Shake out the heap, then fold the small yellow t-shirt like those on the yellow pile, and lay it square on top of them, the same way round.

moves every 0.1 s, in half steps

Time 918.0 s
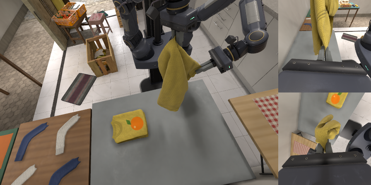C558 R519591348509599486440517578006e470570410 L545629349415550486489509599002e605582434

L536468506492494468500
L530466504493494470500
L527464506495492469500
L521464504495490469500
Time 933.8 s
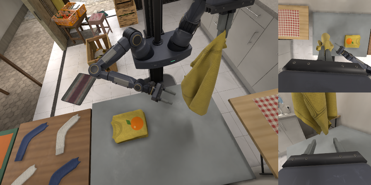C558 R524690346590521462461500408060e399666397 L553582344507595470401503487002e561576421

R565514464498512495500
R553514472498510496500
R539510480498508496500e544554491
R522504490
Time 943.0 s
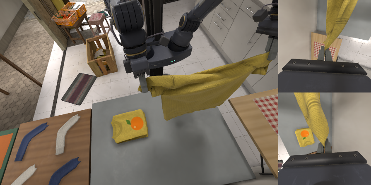C558 R487603310509591459519458411003e460571407 L597603335509591459480542589002e590574434

hold
hold
hold
hold
hold
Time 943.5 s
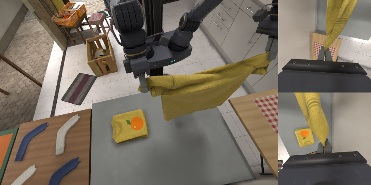C558 R487603310509591459519458411003e460571407 L597603335509591459480542589002e590574434

hold
hold
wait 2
R496566500e495496509 L503568503
R491636500e487494515 L507638501
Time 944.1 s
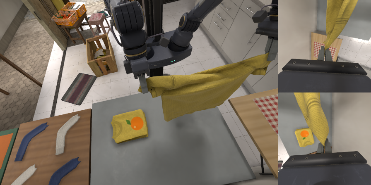C558 R487607310509591459519458411003e460571408 L597607335509591459480542589002e591574435

R492638501 L508638503
R495566504 L502566505
R497476503 L500476504
R499388503 L499390503
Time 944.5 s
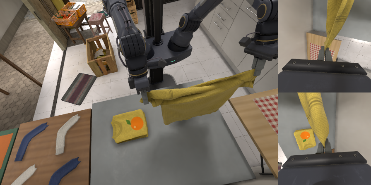C558 R486623310509591458519458411003e458570410 L598623335509591459480542589002e594574438

R499350503 L499350503
R500396504 L498396505
R501482502 L499482503
R500576500 L500574500
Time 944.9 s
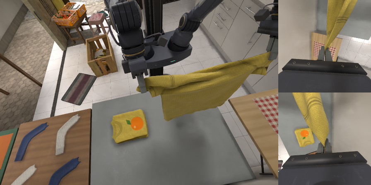C558 R486604310509591458519457412003e460571408 L598604335509591459480542589002e591574434

R498642501 L501642502
R498626505 L500628504
R500556504
R499454503 L499452503
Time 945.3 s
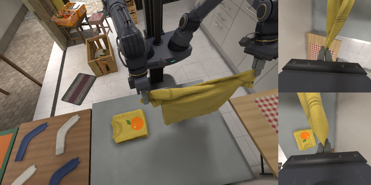C558 R486625310509591459519458411003e457570410 L598625335509591459480542589002e594574438

R499370503 L499370503
R500372504 L498374505
R500438504 L498438505
hold
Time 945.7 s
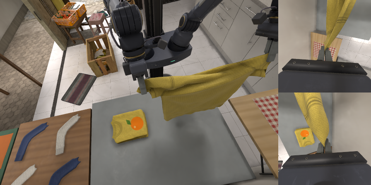C558 R486605310509591458519457412003e459571408 L598605335509591459480542589002e591574435

hold
hold
hold
hold
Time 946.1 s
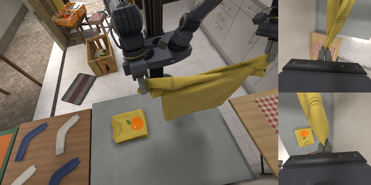C558 R486605310509591459519458411003e459571408 L598605335509591459480542589002e591574435

R504498481495500498500 L504498481493500499500
R508500455488500497500 L511500456488500497500
R515506425481500496500 L518504426481500496500
R517508411476500495500 L522508411475500494500
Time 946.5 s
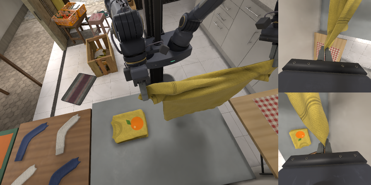C558 R488606301511587452518451415003e462574403 L600606326510587452481549585002e591577430

R518512407472500495500 L524512406471500493500
R518516409469498494500 L522518407471502493500
R518520413469498494500 L519520415471502493500
R517524416471500493500 L518524418471500493500
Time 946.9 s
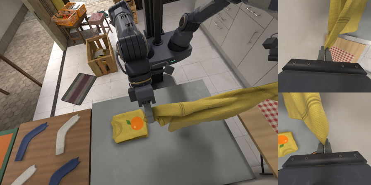C558 R491609284514578438517437424003e465580395 L604609309513578438484563576002e591583421

R518534418473500492500 L519532419471498493500
R519544419473500494500 L518544418473500494500
R519558424475500494500 L516556423475500494500
R515564434475500494500 L515564434476500495500
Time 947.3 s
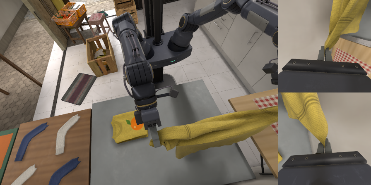C558 R495617267516565425514424437003e467588386 L608617292516565425486576563002e592590413

R509570457481500496500 L510570458481500496500
R502574484486500498500 L503574483485500496500
R497578517e502492505 L496576515493500499500
R490578542500500500500 L490580542501500502500
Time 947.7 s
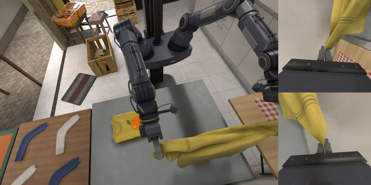C558 R496635260518555418512416447003e467590384 L610634285518554418488584553002e593592411

R488578558505500502500 L488578558507500501500
R487576560507500501500 L487578558509500500500
R487574560509500500500 L485574559507500501500
R486572563510500502500 L485572564508500503500
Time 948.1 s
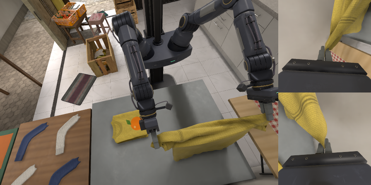C558 R494651271518558421512419443003e466585389 L607651296517558421488581557002e591587416

R484568568510500502500 L484568568510500502500
R483562571508500503500 L485562570510500502500
R482564574508500503500 L482564574510500502500
R484562573510500502500 L482562574509500500500
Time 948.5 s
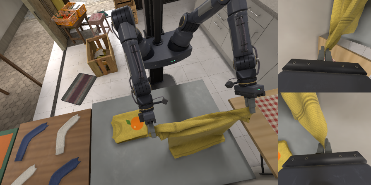C558 R491665285516563424514423438003e467582392 L604664310516564424486577562002e586582419

R485562575509500500500 L482564574509500500500
R484560573509500500500 L482562572510500502500
R482560574510500502500 L482562574510500502500
R484560573510500502500 L484560573510500502500
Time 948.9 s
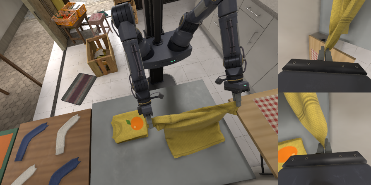C558 R487678300516568429514427433003e467580395 L601677325515568429485573567002e576580418

R483562575510500502500 L483560575510500502500
R484560577510500502500 L482560578510500502500
R482556578508500503500 L482558578510500502500
R484552577508500503500 L482554578509500500500
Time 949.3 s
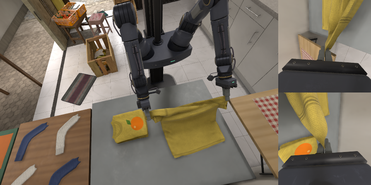C558 R484690316515573433516432429003e469580395 L597690341514573433484568572002e567580415

R482548578510500502500 L482550578510500502500
R482548582512500501500e498504495 L482548582510500502500
R482542582510500502500e496504495 L484542582510500502500
R483540584510500502500 L481540585510500502500
